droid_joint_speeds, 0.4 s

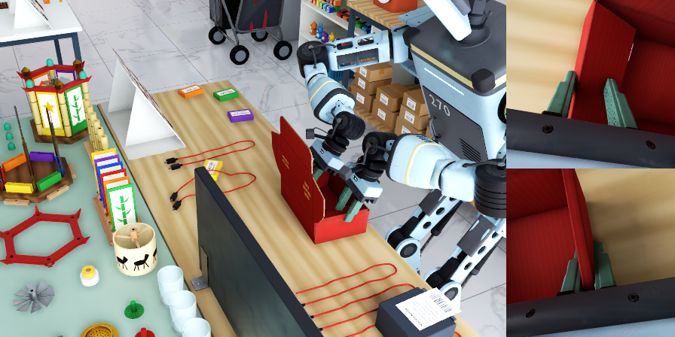R joints 104 28 -102 115 37 -82 97, 503 -85 26, 57 -2 -82, -2 -100 1, 10. L joints 113 38 -100 116 64 -73 83, 497 126 75, 33 -8 -94, -1 -100 8, 36. Torso joints 409. Base. Camera 1137 1113 987, -30 -77 -56, -94 35 1

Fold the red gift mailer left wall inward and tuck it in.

[0.03, 0.03, 0.04, 0.00, 0.09, 0.00, -0.03, 0.92, 0.09, 0.07, 0.01, 0.21, -0.17, -0.05, 0.15, 0.86, -0.002, 0.000, 0.000, 0.000]
